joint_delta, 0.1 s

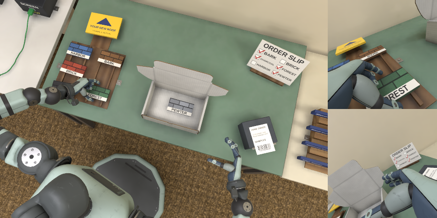R joints 140 112 43 125 25 -20 -18, 430 -261 213, 15 98 -12, 98 -16 -8, 81, tips 13 -10 103, 18 89 104, 3 90 105, -11 90 102. L joints 86 104 69 134 20 17 -51, 381 307 28, 15 -51 -84, -96 -28 -1, 47, tips 13 2 104, 12 -80 105, 5 -36 62, -8 -34 55. Torso joints 654. Base. Camera 258 -157 1190, 19 14 -97, 56 -83 -1

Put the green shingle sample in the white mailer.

L492489472487463504479499t499500500i500500500m500500500r500500500 B500500500
